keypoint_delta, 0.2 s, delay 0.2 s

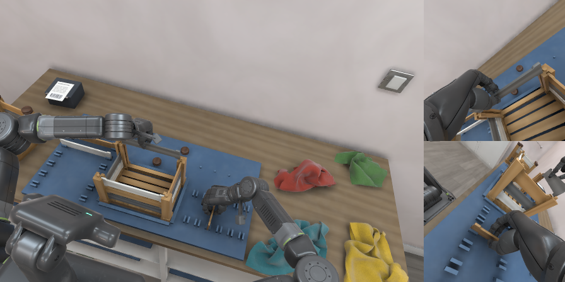R 112 953 459, 0 100 0, -97 0 25, 9, tips 15 34 124, 24 59 126, 6 57 126, -10 40 66, -22 39 59. L -140 796 619, 0 100 2, -27 2 -96, 1, tips 15 -40 125, 23 -56 126, 7 -56 126, -10 -43 56, -22 -41 51. Base. Camera 1003, 9 77 63, 99 -11 0

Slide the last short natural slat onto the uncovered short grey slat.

R500503500490499503508499499t500503500i499493500m500496499r500500500l500500499 L500507500500499503498499494t501487495i499508497m499506497r500500500l500500500 B500500500
